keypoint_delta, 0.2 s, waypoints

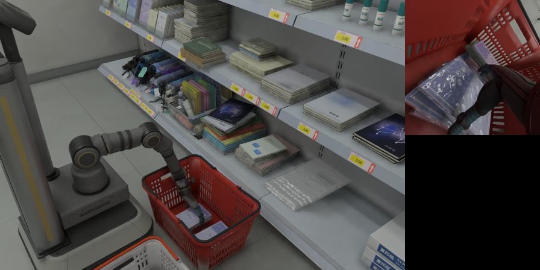R -44 1316 1258, -2 100 -7, 61 -4 -79, 81, tips 13 -28 92, 17 107 92, 3 107 94. Base. Camera 1378, 0 56 83, 100 0 0

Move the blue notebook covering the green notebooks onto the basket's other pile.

R501475500500500496496502504t500500500i500499501m500500500
